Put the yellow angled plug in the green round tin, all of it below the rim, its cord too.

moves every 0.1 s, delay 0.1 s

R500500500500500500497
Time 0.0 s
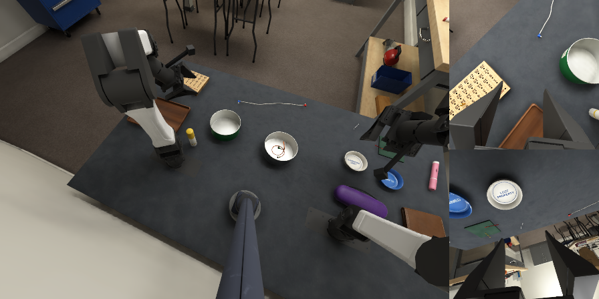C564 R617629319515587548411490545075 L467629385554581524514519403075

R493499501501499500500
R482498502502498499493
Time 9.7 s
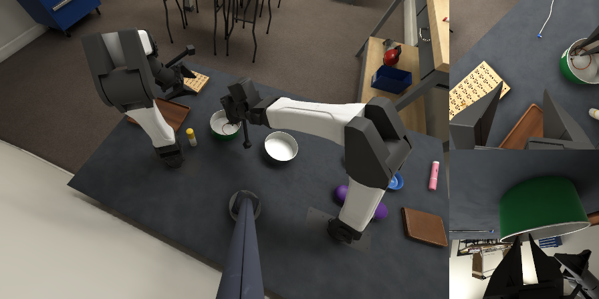C564 R504646360466569564412501452018 L467629385554581524514519403075

R501487497
R503475494500500501507
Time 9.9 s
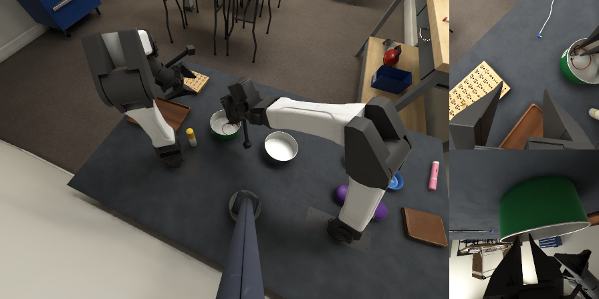C564 R504646360466569564412501452018 L467629385554581524514519403075

R504464491
R505458488499500500525
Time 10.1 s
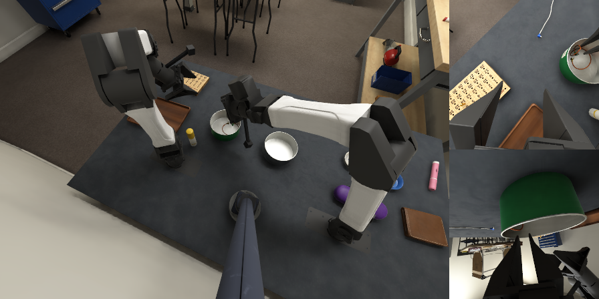C564 R505642359466569564412501452024 L467629385554581524514519403075

R507453484499500500500
R509454482500500500513
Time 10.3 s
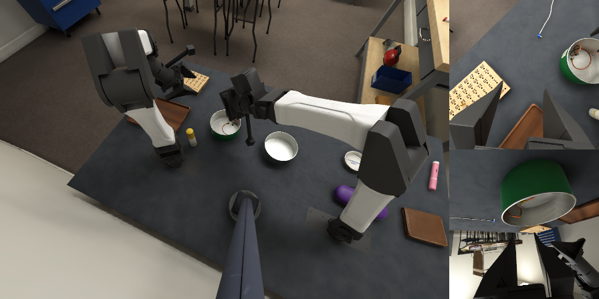C564 R505635357465569564412500452047 L467629385554581524514519403075

R509462484
R507474488
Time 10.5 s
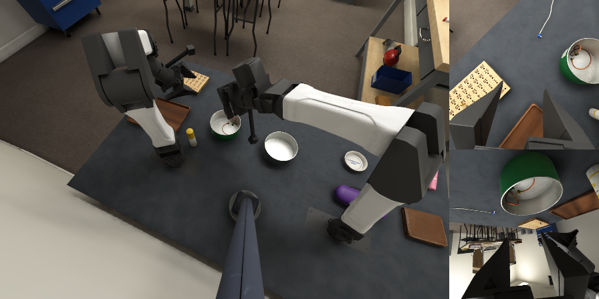C564 R507626354465569564412500452060 L467629385554581524514519403075

R504486493
hold
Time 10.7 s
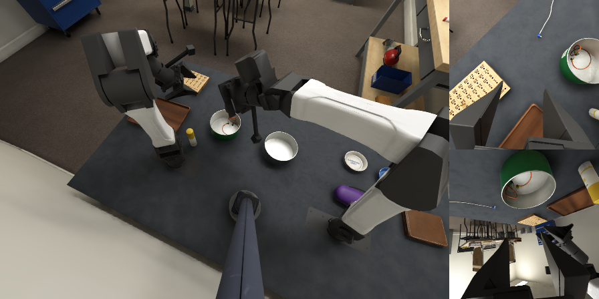C564 R508621352465569564413500452060 L467629385554581524514519403075

hold
hold
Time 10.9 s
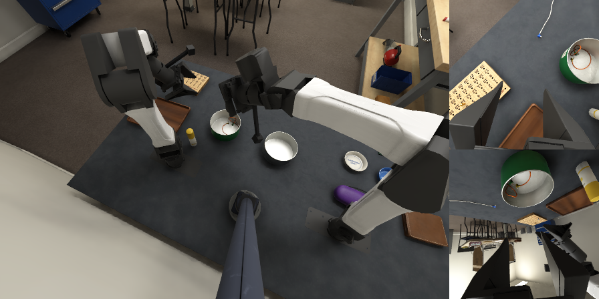C564 R508620351465569564413500452060 L467629385554581524514519403075

hold
hold
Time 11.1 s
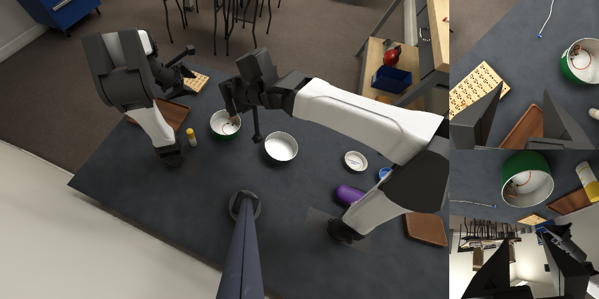C564 R508620351465569564413500451060 L467629385554581524514519403075

hold
hold
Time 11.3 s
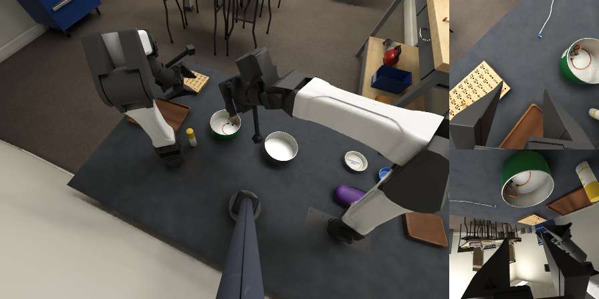C564 R508620351465569564413500451060 L467629385554581524514519403075

hold
hold
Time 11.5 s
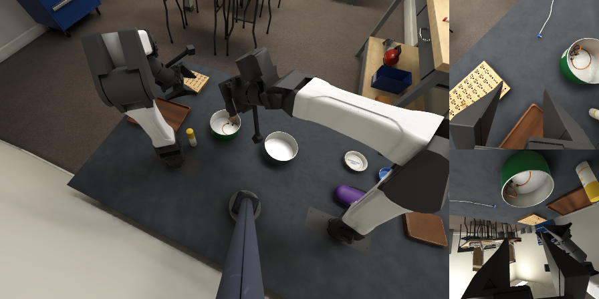C564 R508620351465569564413500451060 L467629385554581524514519403075

done
